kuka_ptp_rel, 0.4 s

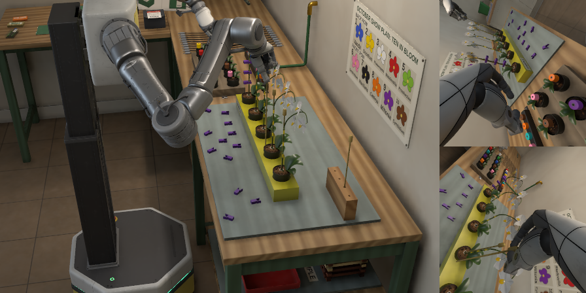R joints 25 71 4 133 91 -82 -24, 526 -337 373, 32 -13 -94, 32 95 -2, 0, tips 18 40 121, 19 62 123, 7 48 68, -11 47 60. L joints 22 109 -47 138 103 -15 -66, 462 378 221, 50 4 -87, -8 100 0, 13, tips 16 -30 123, 18 -71 124, 7 -47 80, -11 -44 71. Torso joints 812. Base. Camera 133 -1901 1163, 12 83 -54, 99 -16 -2

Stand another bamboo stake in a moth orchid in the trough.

R: PTP_REL {A1 14.01, A2 -9.21, A3 -17.70, A4 5.07, A5 -11.92, A6 -1.70, A7 13.91}
L: PTP_REL {A1 0.01, A2 0.12, A3 0.01, A4 0.08, A5 0.09, A6 0.06, A7 -0.04}
L: GRIP(12.4)
